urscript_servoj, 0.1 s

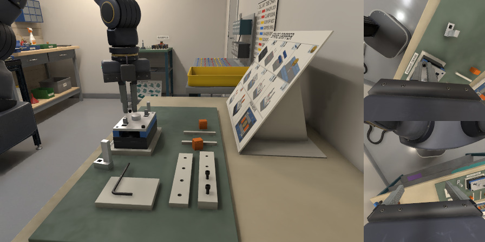R joints -48 -4 -9 113 -16 84 43, 273 -121 320, 0 0 -100, 0 100 0, 110. L joints 25 23 14 117 -39 43 -36, 383 300 84, 0 0 -100, 80 60 0, 12. Torso joints 534. Base. Camera 693 -208 266, -29 89 -36, 95 31 -1
servoj([-0.8388, -0.0644, -0.1526, 1.9728, -0.2795, 1.4659, 0.7499]) # right
rq_move(0) # right
servoj([0.4391, 0.4060, 0.2420, 2.0433, -0.6734, 0.7448, -0.6281]) # left
rq_move(227) # left
set_torso([0.534])
set_base([0.000, 0.000, 0.0000])

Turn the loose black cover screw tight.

servoj([0.3475, 0.3993, 0.1317, 2.0441, -0.6175, 0.7209, -0.1611]) # left
set_base([0.000, 0.000, 0.0001])
